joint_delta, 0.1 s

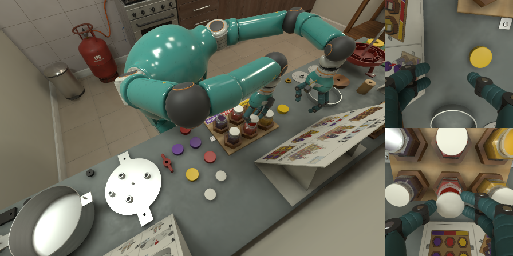R joints 142 40 -91 99 114 -79 8, 438 35 917, -1 0 -100, 23 97 0, 32, tips 0 -25 145, 12 24 147, -12 25 147. L joints 112 72 -66 94 97 -96 33, 559 242 908, 4 -1 -100, -96 27 -4, 52, tips 0 35 145, 12 -34 146, -12 -34 147. Torso joints 352. Base. Camera 571 -420 1464, -42 39 -82, 74 67 -6

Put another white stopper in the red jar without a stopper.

R498500499501498502501486t500517494i500486496m500485496 L500500500500500500500501t500500500i500500500m500500500 B500500500
